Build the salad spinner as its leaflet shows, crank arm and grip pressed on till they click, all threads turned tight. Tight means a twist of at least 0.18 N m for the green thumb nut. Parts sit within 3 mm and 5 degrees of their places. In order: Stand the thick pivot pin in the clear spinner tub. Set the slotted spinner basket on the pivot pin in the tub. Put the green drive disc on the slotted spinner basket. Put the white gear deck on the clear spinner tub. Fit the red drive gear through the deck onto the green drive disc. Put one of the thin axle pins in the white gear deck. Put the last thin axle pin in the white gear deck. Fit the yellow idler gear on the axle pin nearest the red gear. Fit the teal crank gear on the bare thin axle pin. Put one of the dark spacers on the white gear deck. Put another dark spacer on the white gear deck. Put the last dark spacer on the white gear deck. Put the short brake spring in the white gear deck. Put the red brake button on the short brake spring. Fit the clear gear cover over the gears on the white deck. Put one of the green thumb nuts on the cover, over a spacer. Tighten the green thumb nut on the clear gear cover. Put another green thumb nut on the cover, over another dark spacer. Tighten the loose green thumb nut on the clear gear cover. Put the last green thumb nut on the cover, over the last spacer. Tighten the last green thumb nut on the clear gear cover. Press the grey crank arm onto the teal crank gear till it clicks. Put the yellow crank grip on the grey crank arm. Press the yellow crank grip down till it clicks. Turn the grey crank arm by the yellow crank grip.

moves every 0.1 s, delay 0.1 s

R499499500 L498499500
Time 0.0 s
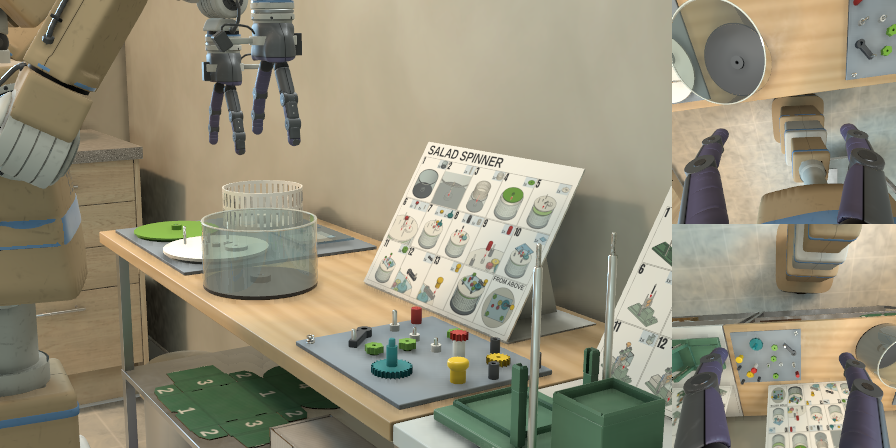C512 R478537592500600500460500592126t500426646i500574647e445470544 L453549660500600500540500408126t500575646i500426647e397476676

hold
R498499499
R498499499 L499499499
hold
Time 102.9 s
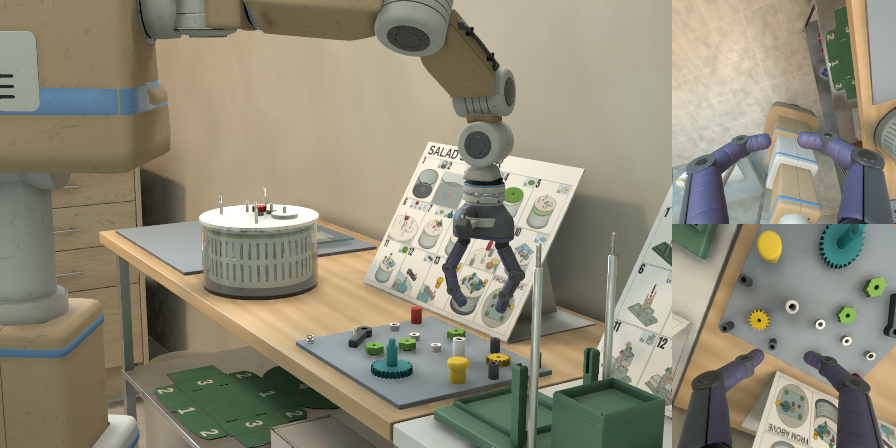C512 R555603593500600500421500561045t500469646i500531647e523497565 L352561716498600499597502523026t500522630i500479630e321475675

R506502482500509500500
hold
hold
R499498500
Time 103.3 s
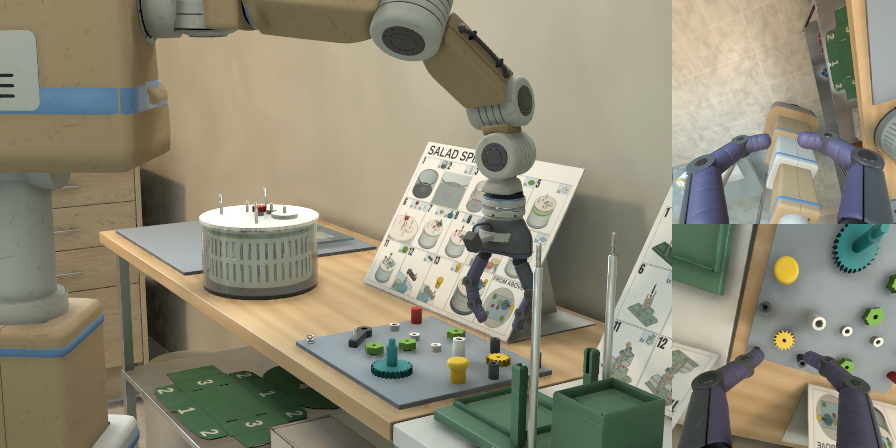C512 R557604587499600500429500570045t500469646i500531647e522497564 L352561716498600499597502523026t500522630i500479630e321475675

R499500499
R499509500
R501517501500500499500
R506516501500500497500e510495528
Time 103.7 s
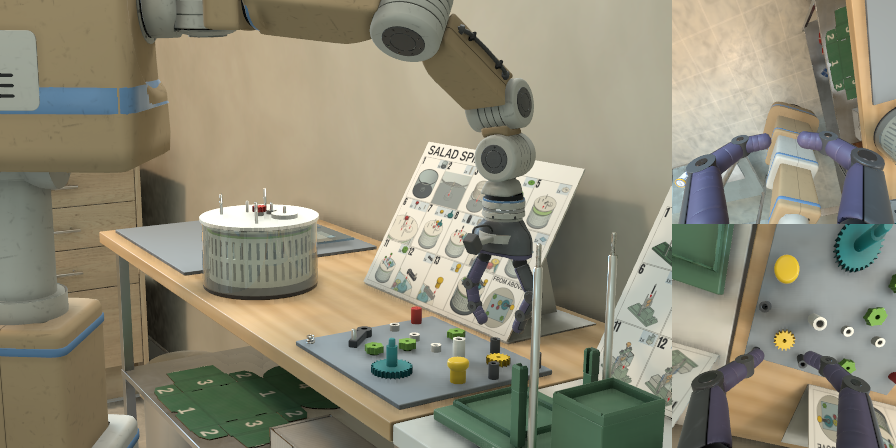C512 R558607587500600500429500570045t500469646i500531647e523499567 L351561716498600499597502523026t500522630i500479630e321475675

R501514500500500499500e511488536
R493516499e508496534
R494515499e505505528
R498512499501500500500
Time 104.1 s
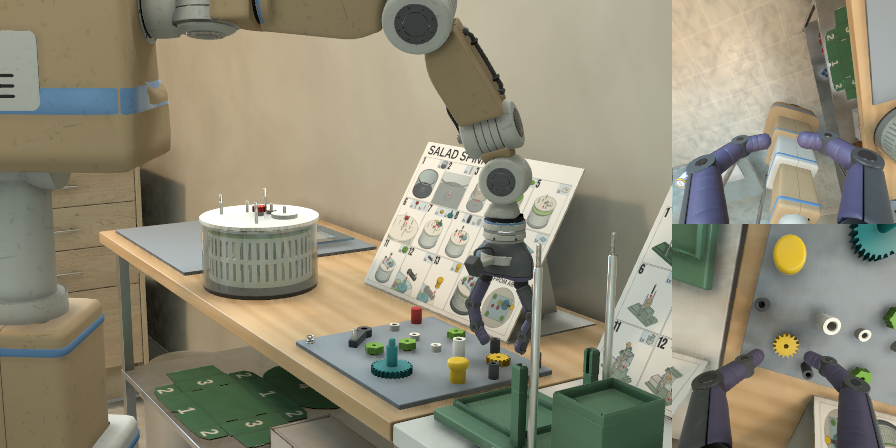C512 R558615587500600499429501570045t500469646i500531647e527497580 L352561716498600499597502523026t500522630i500479630e321475675

R498508499
hold
R498499499
R499498499500500500500
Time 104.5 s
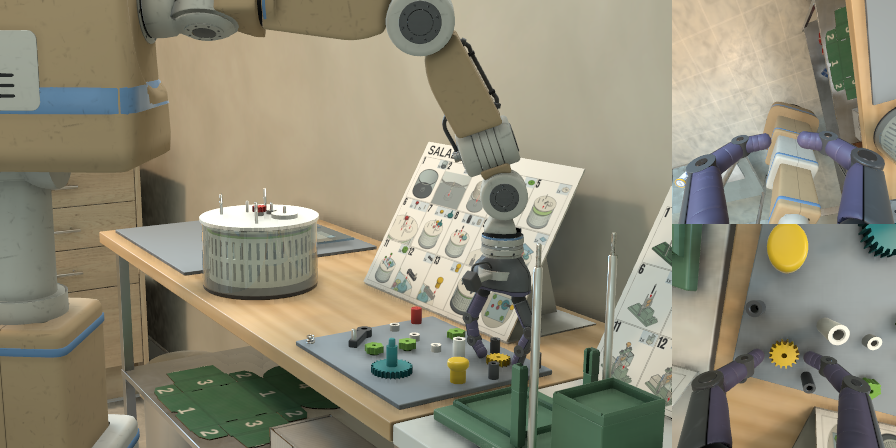C512 R558618587500600500429500570045t500469646i500531646e527498584 L352561716498600499597502523026t500522630i500479630e321475675

Rt500505500i500495500
hold
Rt500505500
Rt500505500i500495500
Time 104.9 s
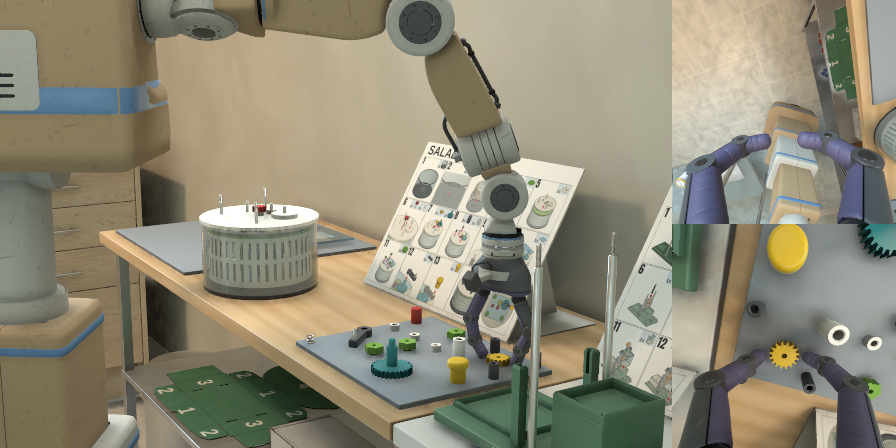C512 R558618587500600500429500570038t500473646i500527646e527498584 L352561716498600499597502523026t500522630i500479630e321475675

Rt500505500i500496500
Rt500505500i500496500
Rt500505500i500496500
Rt500505500i500496500
